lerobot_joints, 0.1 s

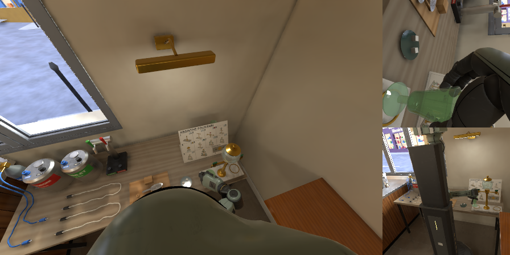R joints 73 -14 104 56 -90 -148, 353 -237 165, 61 -35 -71, 50 87 0, 55, tips 19 17 148, 30 90 150, 8 93 150, -14 51 67. Torso joints 826. Base. Head -18 50. Camera 104 -24 1042, 61 -20 -77, -31 -95 0
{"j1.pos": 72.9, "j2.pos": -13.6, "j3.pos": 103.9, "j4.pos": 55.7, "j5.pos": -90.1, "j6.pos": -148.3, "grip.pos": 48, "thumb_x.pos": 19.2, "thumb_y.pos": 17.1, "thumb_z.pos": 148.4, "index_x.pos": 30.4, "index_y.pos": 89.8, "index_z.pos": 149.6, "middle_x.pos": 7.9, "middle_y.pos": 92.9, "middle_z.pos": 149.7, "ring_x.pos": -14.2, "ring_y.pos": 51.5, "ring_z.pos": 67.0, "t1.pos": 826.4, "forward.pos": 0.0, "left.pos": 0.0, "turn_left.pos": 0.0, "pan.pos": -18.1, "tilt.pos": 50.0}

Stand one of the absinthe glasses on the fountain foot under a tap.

{"j1.pos": 71.8, "j2.pos": -12.2, "j3.pos": 102.8, "j4.pos": 55.2, "j5.pos": -88.6, "j6.pos": -147.5, "grip.pos": 35, "thumb_x.pos": 19.7, "thumb_y.pos": 30.3, "thumb_z.pos": 147.5, "index_x.pos": 29.7, "index_y.pos": 83.2, "index_z.pos": 148.6, "middle_x.pos": 7.5, "middle_y.pos": 86.4, "middle_z.pos": 148.8, "ring_x.pos": -14.2, "ring_y.pos": 51.5, "ring_z.pos": 66.9, "t1.pos": 826.4, "forward.pos": 0.1, "left.pos": 0.0, "turn_left.pos": 0.0, "pan.pos": -18.1, "tilt.pos": 50.1}
